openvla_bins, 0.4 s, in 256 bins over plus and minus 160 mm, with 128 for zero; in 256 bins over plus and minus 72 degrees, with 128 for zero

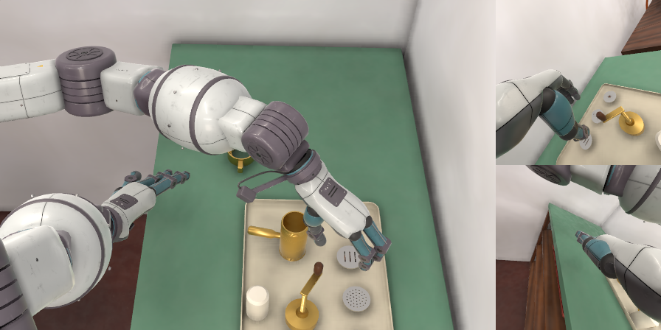R -206 123 1277, 7 52 85, 54 -74 40, 33, tips 73 128 92, 38 174 124, 6 189 126. L 165 145 1150, 18 62 76, -82 -34 47, 69, tips 22 -13 153, 30 -103 155, 6 -103 155. Base. Camera 1937, 1 -63 -77

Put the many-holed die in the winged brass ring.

128 128 129 128 128 128 71 128 128 128 128 128 128 128 128 128 143 168 148 131 135 157 149 128 128 128 128 128 128 128 128 128 128 128 128
